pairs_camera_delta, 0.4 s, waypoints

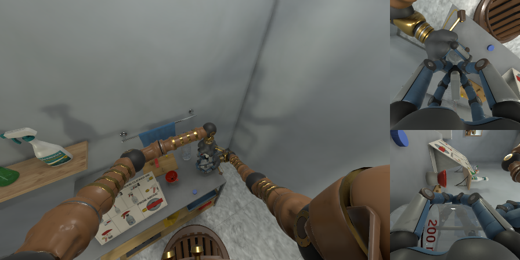R 19 270 984, -95 21 -22, -20 -98 -7, 4, tips 0 -18 174, 5 -4 173, -5 6 173, -20 1 171. L 85 193 933, 2 69 72, 26 69 -67, 26, tips 0 23 179, 22 1 179, 0 -23 178, -23 1 178. Base. Camera 1039, 0 -68 -74

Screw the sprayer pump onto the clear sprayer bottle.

R: position x=+0 y=+0 z=+0 rotation rx=+0.3 ry=+0.4 rz=-0.3 grip=-4 thumb thumb_x=+0 thumb_y=+10 thumb_z=-5 index index_x=-18 index_y=+4 index_z=-12 middle middle_x=+5 middle_y=-19 middle_z=-13 ring ring_x=+11 ring_y=-1 ring_z=-5 | L: position x=+0 y=+0 z=+1 rotation rx=-0.9 ry=+30.7 rz=+33.4 grip=-14 thumb thumb_x=+0 thumb_y=-20 thumb_z=-12 index index_x=-29 index_y=+3 index_z=-18 middle middle_x=+0 middle_y=+25 middle_z=-15 ring ring_x=+28 ring_y=+1 ring_z=-17 | base forward=+0 left=+0 turn_left=+0.0
